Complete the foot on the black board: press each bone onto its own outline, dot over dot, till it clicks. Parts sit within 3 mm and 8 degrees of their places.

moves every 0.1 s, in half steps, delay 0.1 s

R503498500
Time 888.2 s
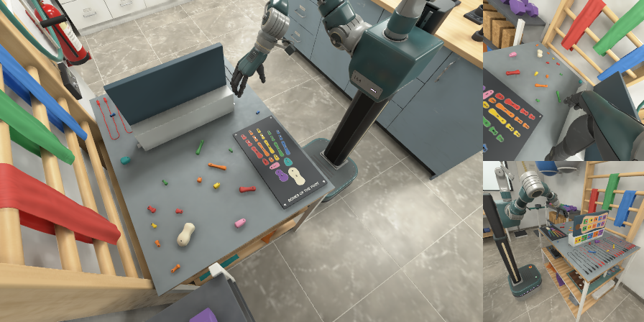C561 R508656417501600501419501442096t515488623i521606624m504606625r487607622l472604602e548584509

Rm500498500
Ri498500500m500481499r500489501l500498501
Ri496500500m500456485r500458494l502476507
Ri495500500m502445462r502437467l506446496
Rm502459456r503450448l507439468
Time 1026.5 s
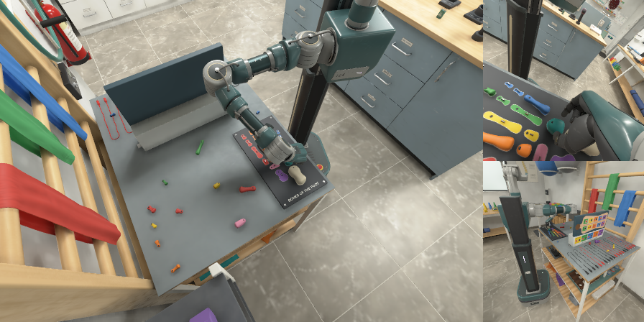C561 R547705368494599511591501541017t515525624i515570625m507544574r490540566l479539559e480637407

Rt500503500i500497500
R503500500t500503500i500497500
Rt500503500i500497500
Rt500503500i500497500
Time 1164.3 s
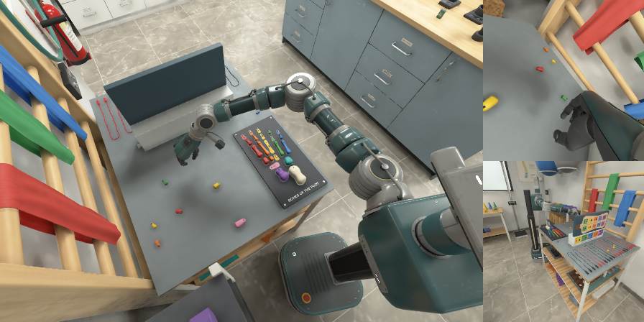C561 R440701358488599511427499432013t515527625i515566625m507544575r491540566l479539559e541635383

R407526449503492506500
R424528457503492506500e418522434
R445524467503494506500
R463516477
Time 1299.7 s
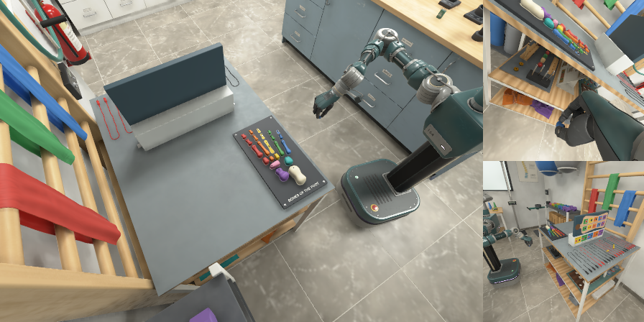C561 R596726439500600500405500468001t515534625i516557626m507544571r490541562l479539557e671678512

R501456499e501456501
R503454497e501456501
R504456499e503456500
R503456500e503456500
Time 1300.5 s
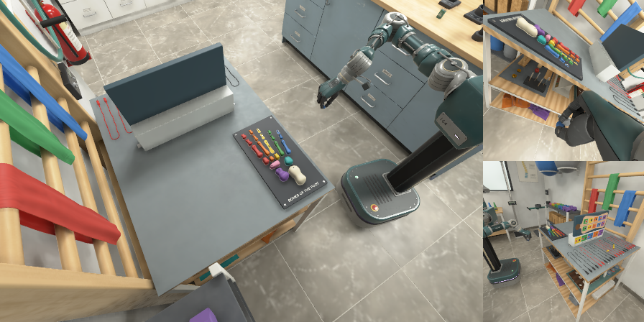C561 R596707439500600500405500468001t515534625i516557626m507544571r490541562l479539557e671660512

R501458499e501458501
R503458497e501458501
R504458499e503458500
R503456500e503458500
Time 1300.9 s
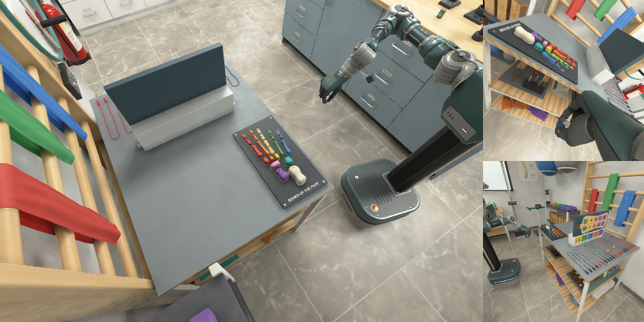C561 R596698439500600500405500468001t515534625i516557626m507544571r490541562l479539557e671651512

R501458499e503458500
R501458499e501458501
R503458497e501458501
R504458499e503458500
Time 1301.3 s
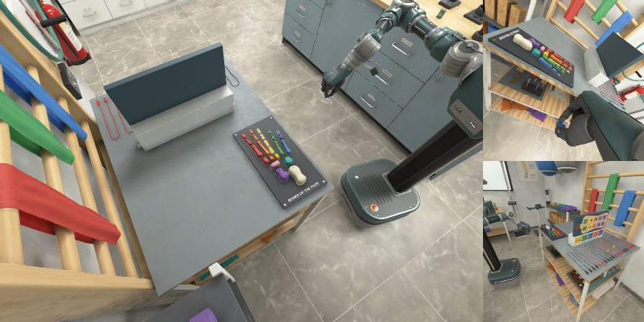C561 R596689439500600500405500468001t515534625i516557626m507544571r490541562l479539557e671642512

R503460497e503458500
R501458499e501458501
R501458499e501458501
R503456500e503458500
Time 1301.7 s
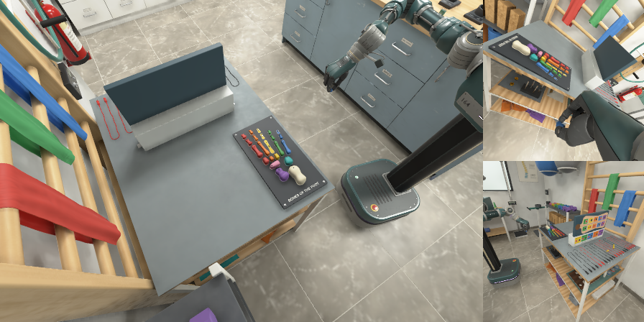C561 R596680439500600500405500468001t515534625i516557626m507544571r490541562l479539557e671633512

R503458500e503458500
R503458497e501458501
R503460497e501458501
R503464497e501458501
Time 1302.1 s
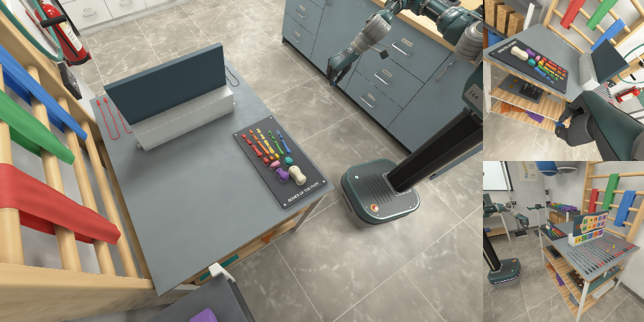C561 R596670439500600500405500468001t515534625i516557626m507544571r490541562l479539557e671622512

R501472499e503460500
R501480499e503472500
R503486500e503486500
R504492499e504496501
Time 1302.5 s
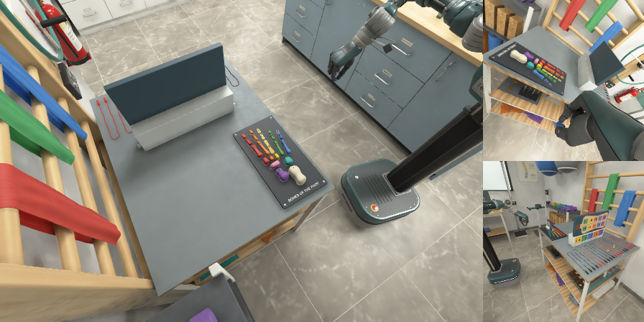C561 R596666439500600500405500468001t515534625i516557626m507544571r490541562l479539557e671616512

hold
hold
hold
R486506489
R468516479497500500500
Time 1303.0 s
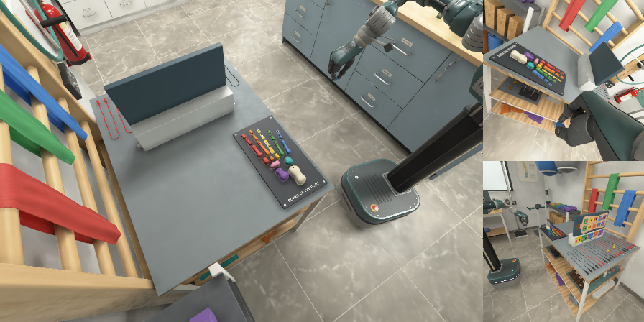C561 R596666439500600500405500468001t515534625i516557626m507544571r490541562l479539557e671616512

R452528471493500499500
R446532469493500499500
R444532466494500500500e449518474
R442532464493500501500e449514471
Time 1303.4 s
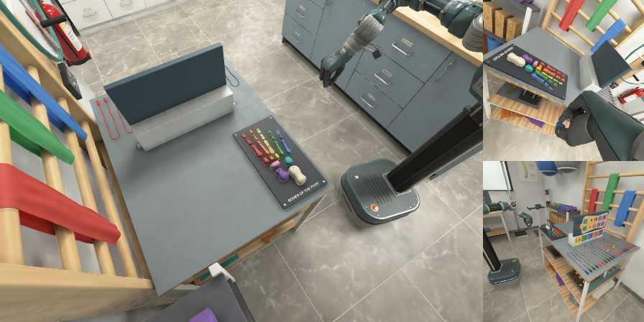C561 R586672434501600496405500468001t515534625i516557626m507544571r490541562l479539557e662620508

R444534466492500500500
R444534466492500500500
R444534466492500500500
R445536467493500499500
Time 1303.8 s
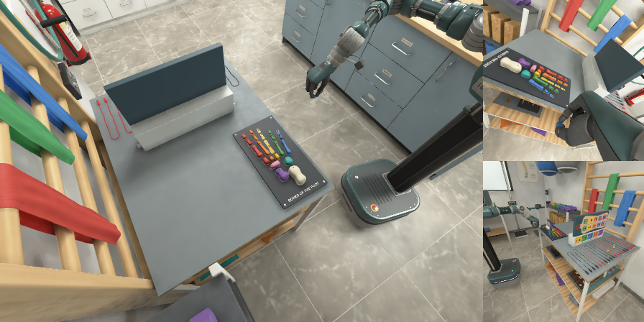C561 R574679426502599490405499468001t515534625i516557626m507544571r490541562l479539557e651624501

R445536467494500500500
R445538467493500501500
R445540467492502500500
R446540469492502500500
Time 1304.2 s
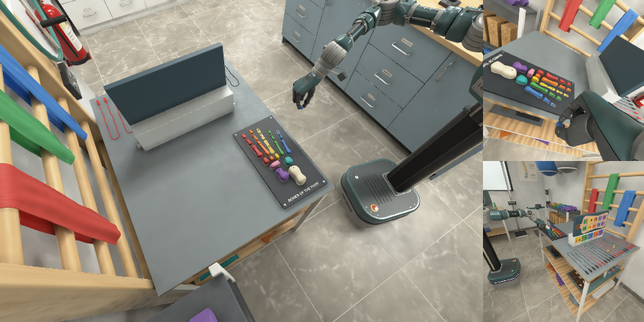C561 R561688419503599485406498467001t515534625i516557626m507544571r490541562l479539557e642629492

R448540467493500501500
R449542469493500501500
R451544470493500501500
R454544473494500500500e468522442
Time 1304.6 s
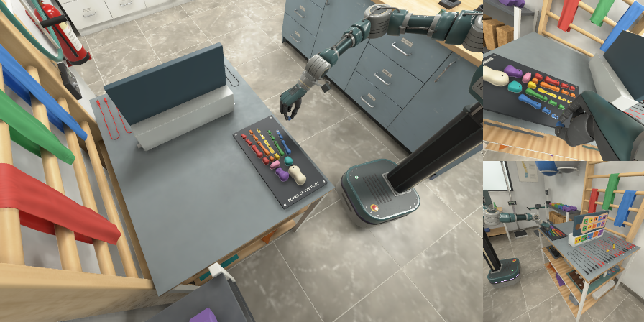C561 R549697412504598479405497468001t515534625i516557626m507544571r490541562l479539557e634636481

R463538477494500500500
R476526484
R490516493497502500500
hold
